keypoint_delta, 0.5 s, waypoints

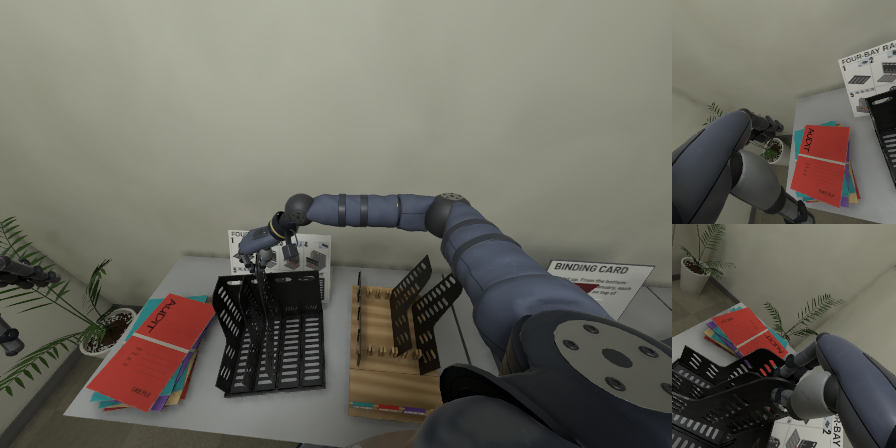R -210 494 356, -16 99 -3, -98 -16 -10, 0, tips 15 40 124, 25 51 126, 6 53 125, -10 43 56, -22 42 51. L -461 326 160, 0 100 0, 44 0 -90, 96, tips 15 12 123, 21 -106 124, 4 -106 125, -12 -107 122, -28 -104 102. Base. Head -26 43. Camera 1654, 0 68 73, 100 0 0

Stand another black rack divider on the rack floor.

R500511501t505535481i494483492m499483490r500499500l500500500 L500500500 B500500500
